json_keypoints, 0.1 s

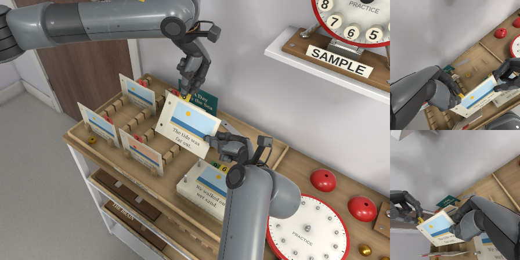R 615 -77 189, -16 97 -17, 87 6 -49, 0, tips 16 40 123, 24 53 125, 6 52 123, -13 41 59. L 644 27 255, -48 -5 -88, -87 -10 48, 2, tips 17 -38 123, 24 -57 124, 6 -56 124, -14 -43 56. Base. Camera 252 -340 727, 50 43 -75, 67 -74 2
{"right": {"points": [633.8, -193.9, 208.7, 606.4, -77.6, 193.7, 623.8, -76.4, 184.0], "thumb": [16.5, 39.6, 122.6], "index": [24.0, 53.2, 125.3], "middle": [5.6, 52.1, 123.4], "ring": [-13.3, 40.5, 58.9]}, "left": {"points": [701.7, 33.0, 360.2, 634.6, 25.5, 260.4, 653.8, 27.6, 249.8], "thumb": [16.9, -37.8, 123.3], "index": [24.4, -56.7, 124.5], "middle": [5.6, -56.0, 124.3], "ring": [-13.6, -42.9, 56.3]}, "base": [0.0, 0.0, 0.000]}

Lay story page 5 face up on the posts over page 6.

{"right": {"points": [633.8, -197.0, 207.3, 606.0, -80.8, 192.8, 623.1, -79.7, 182.5], "thumb": [20.9, 68.1, 108.2], "index": [22.1, 34.2, 116.3], "middle": [5.6, 39.3, 116.3], "ring": [-13.3, 41.5, 57.8]}, "left": {"points": [696.5, 46.3, 374.1, 629.4, 38.8, 273.6, 657.8, 42.0, 259.5], "thumb": [16.9, -31.8, 123.3], "index": [24.3, -61.0, 124.5], "middle": [5.6, -60.4, 124.3], "ring": [-13.6, -41.9, 61.3]}}
